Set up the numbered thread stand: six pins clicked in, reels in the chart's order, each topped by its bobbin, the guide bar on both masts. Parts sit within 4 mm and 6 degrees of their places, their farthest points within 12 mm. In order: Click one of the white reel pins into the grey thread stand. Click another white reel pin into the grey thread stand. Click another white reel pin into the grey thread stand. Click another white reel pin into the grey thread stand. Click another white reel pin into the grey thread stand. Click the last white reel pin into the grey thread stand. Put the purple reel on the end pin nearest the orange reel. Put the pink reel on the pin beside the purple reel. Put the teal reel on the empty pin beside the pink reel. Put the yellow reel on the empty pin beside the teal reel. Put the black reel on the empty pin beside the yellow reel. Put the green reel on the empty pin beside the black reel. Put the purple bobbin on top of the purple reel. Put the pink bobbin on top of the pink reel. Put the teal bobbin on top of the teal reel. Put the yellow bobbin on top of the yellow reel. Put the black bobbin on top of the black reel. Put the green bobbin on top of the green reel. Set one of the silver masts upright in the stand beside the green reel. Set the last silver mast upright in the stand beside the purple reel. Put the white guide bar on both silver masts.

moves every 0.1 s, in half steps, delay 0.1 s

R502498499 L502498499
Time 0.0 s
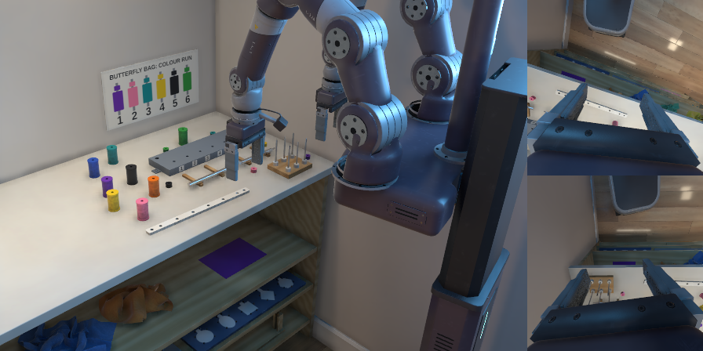C529 R556671626500600500443500418094e573547611 L496667563499600501443500418094e522550537

B501499503
B504498511
B509496523
B514493534
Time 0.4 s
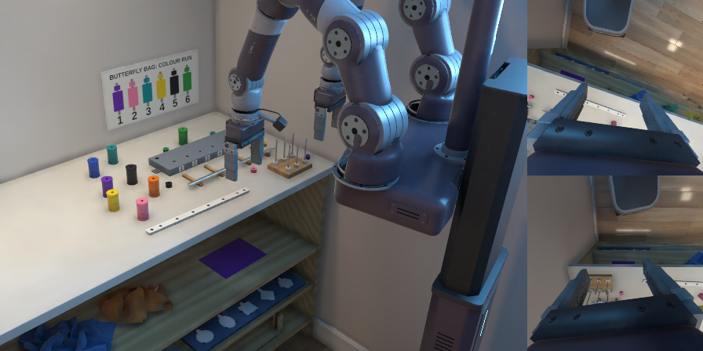C529 R554670626500600500445500417094e572547611 L496667561499600500445500416094e521550536

B518491545
B522490554
B525488562
B528487569
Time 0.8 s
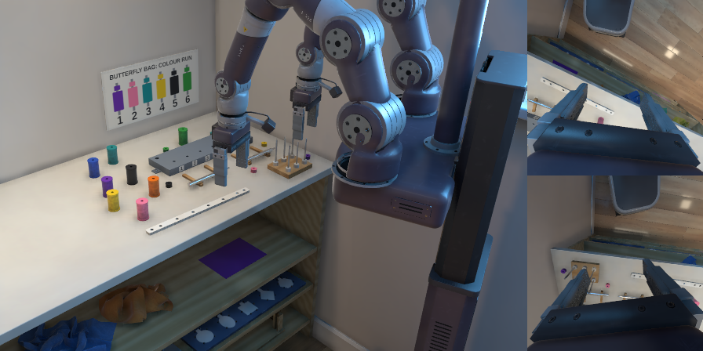C529 R536670627500600500457500410094e557547615 L487667555499600500457500409094e517550534

B530487574
B532486578
B532486580
B532486579
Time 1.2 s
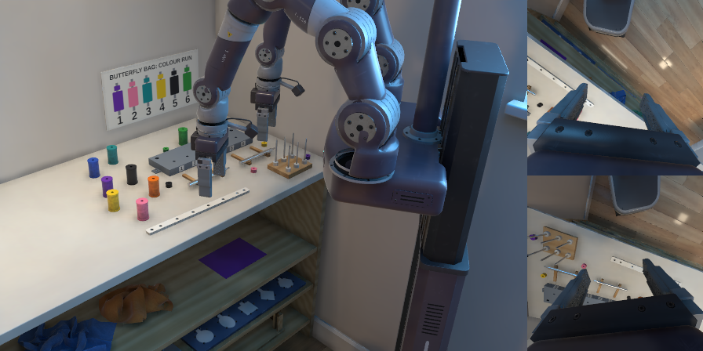C529 R508670623501600500478500402094e533547616 L477667542499600500479500402094e510550528

B531486577
B530486574
B528487569
B525489562
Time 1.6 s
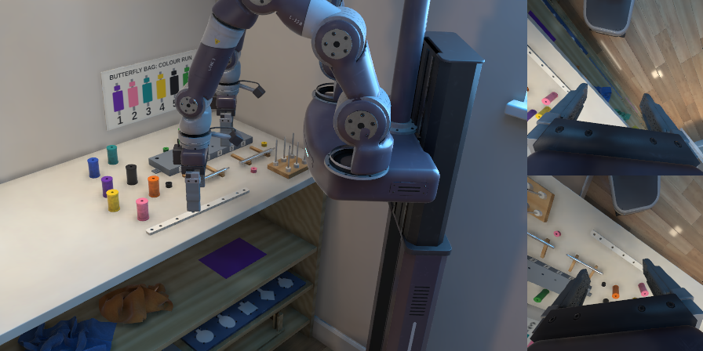C529 R481671613501600500501500400094e507547611 L469667527499600500501500400094e505550521

B521490554
B517492544
B513493534
B509496523
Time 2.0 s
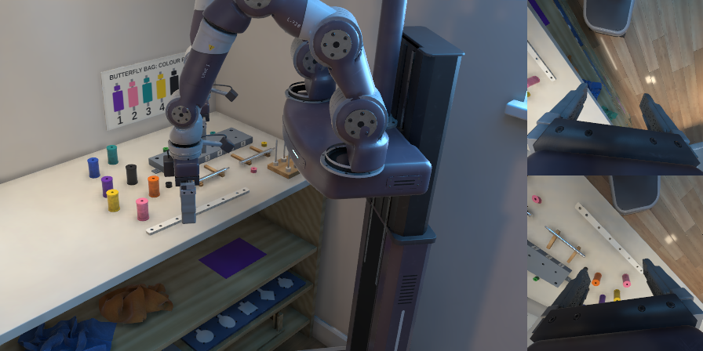C529 R465671603501600500516500401094e489547604 L466667516499600500516500401094e503549515

B505498511
hold
hold
hold
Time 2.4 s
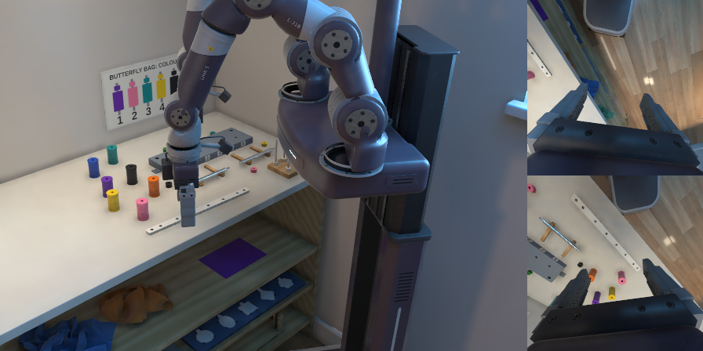C529 R462670601501600500519500402094e485547602 L466667513499600500519500402094e502549513

E490500
E466502
E433503
E399505
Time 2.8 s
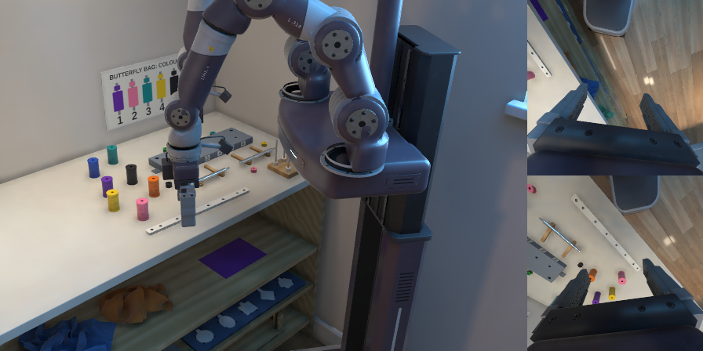C529 R462671601501600500519500402094e485547602 L466667514499600500519500402094e502550513

E373506
E358507
E356507
E368506
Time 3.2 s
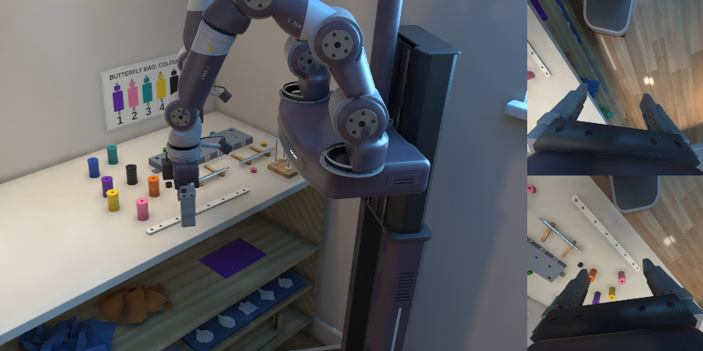C529 R462670601500600500519500402094e485547602 L466667514499600500519500402094e502550513

E392505
E426503
hold
hold
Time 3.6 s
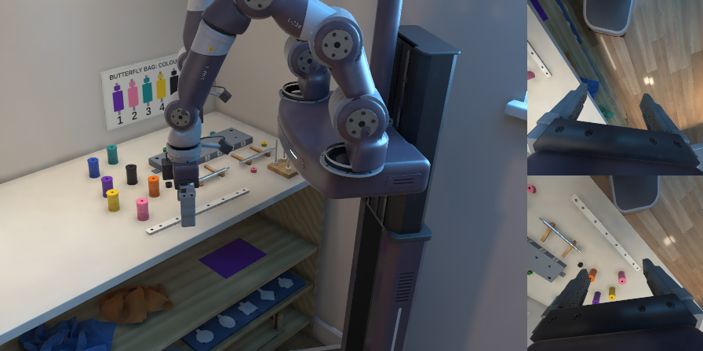C529 R462670601500600500519500402094e485547602 L466667514499600500519500402094e502550513

hold
hold
hold
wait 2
R510488510500504500500 L515498489500494500500
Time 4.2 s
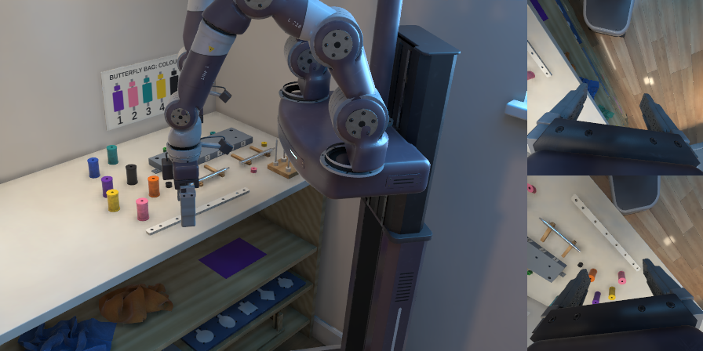C529 R462670601500600500519500402094e485547602 L466667514499600500519500402094e502550513

R521480523500508500460 L531498475500488500500
R543488546500512500460 L552498456500478500500
R563502569500518500460 L571498441500468500500
R572514581502524501463 L581498430500464500500
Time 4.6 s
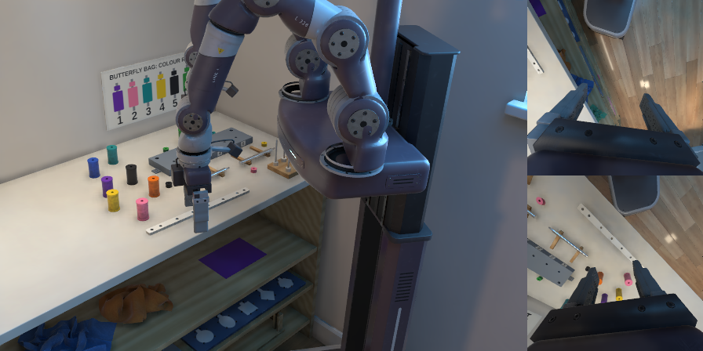C529 R468668608500600500512500401053e488545606 L474667507499600500531500405094e505548510

R574522584502530501500e519510566 L582498429500464500500e520490473
R574524584501534498500e510510540 L585500428498464499500e539488454
R570522584501538498500 L583500427498462499500
R566520579500540500500 L583498427498462499500
